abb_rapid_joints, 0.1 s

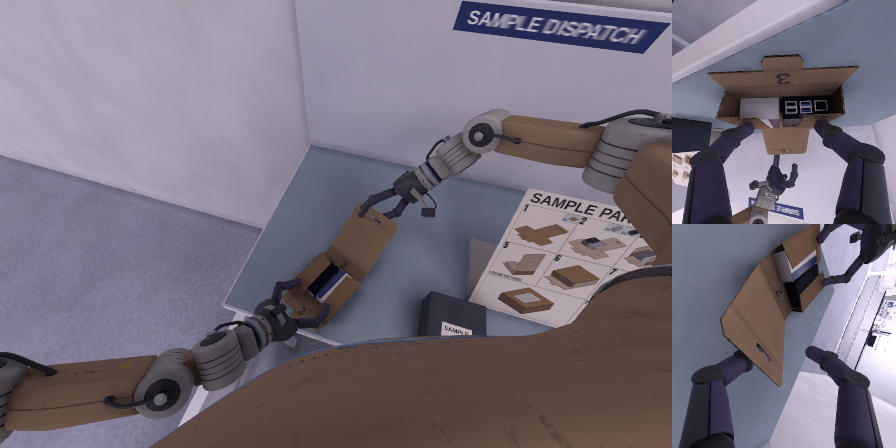R joints 61 50 -82 79 -49 27 29, 403 -221 108, 3 73 -69, 2 69 73, 51, tips 0 -34 146, 0 33 147. L joints 42 26 -114 106 23 -35 -46, 277 -24 47, 42 -69 -58, 86 52 0, 70, tips 0 44 146, 0 -43 146. Torso joints 638. Base. Head -18 57. Camera 81 -23 644, 52 -17 -84, -31 -95 0
T_ROB_R: MoveAbsJ [60.8,50.4,-82.1,79.0,-49.5,26.6,29.1], vmax, fine, tool0;
T_ROB_R: g_MoveTo 50.7;
T_ROB_R: Set_thumb [0.0,-34.0,146.2];
T_ROB_R: Set_index [0.0,33.3,147.0];
T_ROB_L: MoveAbsJ [41.5,25.9,-114.0,106.2,22.9,-35.1,-45.5], vmax, fine, tool0;
T_ROB_L: g_MoveTo 70.3;
T_ROB_L: Set_thumb [0.0,43.8,146.0];
T_ROB_L: Set_index [0.0,-43.0,146.4];
Set_torso [637.6];
Set_base [0.0,0.0,0.0];
Set_head [-17.9,57.0];

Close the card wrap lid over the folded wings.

T_ROB_R: MoveAbsJ [61.4,53.3,-78.2,90.7,-50.9,21.9,36.8], vmax, fine, tool0;
T_ROB_R: g_MoveTo 50.5;
T_ROB_R: Set_thumb [0.0,-33.2,145.7];
T_ROB_R: Set_index [0.0,33.4,147.0];
T_ROB_L: MoveAbsJ [41.6,25.8,-113.9,105.4,21.9,-34.7,-44.3], vmax, fine, tool0;
T_ROB_L: g_MoveTo 69.0;
T_ROB_L: Set_thumb [0.0,43.6,146.6];
T_ROB_L: Set_index [0.0,-41.3,146.6];
Set_base [0.1,0.0,0.0];
Set_head [-17.8,57.0];
